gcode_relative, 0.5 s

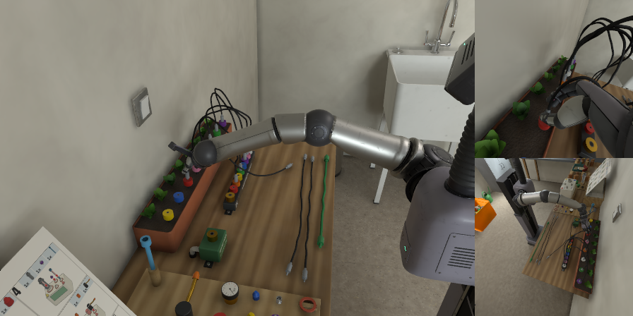R 731 -223 161, 60 -2 -80, -3 -100 0, 21, tips 12 22 105, 20 56 105, 5 56 105, -8 33 55. Base. Camera 325 628 808, 23 -80 -56, -97 -24 -5

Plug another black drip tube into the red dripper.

G91 G1 X-0.8 Y-0.6 Z1.3 A0.2 B0.1 C-0.1 S10.8
M100 (thumb) 0.0 6.7 0.0
M100 (index) 0.0 -5.0 0.0
M100 (middle) 0.2 -5.6 0.0
